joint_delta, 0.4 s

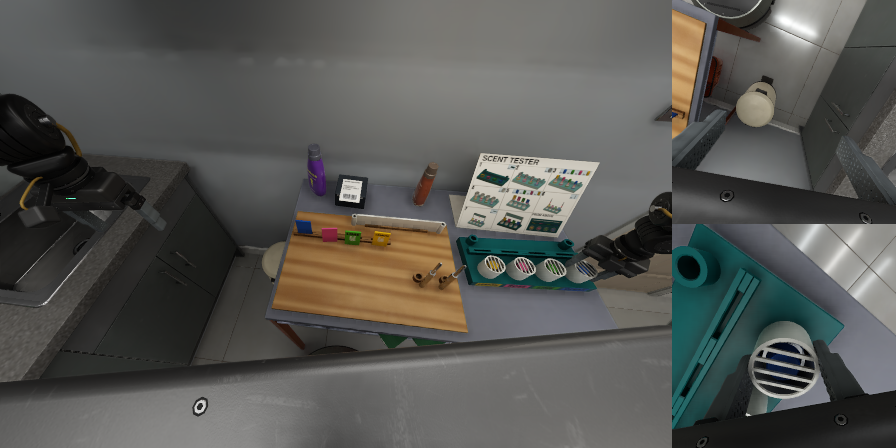R joints 64 72 -97 40 -62 19 -66, 343 -781 67, 0 0 -100, -77 -64 0, 57. L joints 135 56 -130 125 -76 19 150, 414 395 337, 0 0 -100, 4 100 0, 110. Torso joints 886. Base. Camera 122 -5 711, 57 -4 -82, -8 -100 0

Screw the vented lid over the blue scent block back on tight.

R456486588459470472986490 L499498501499501501501500
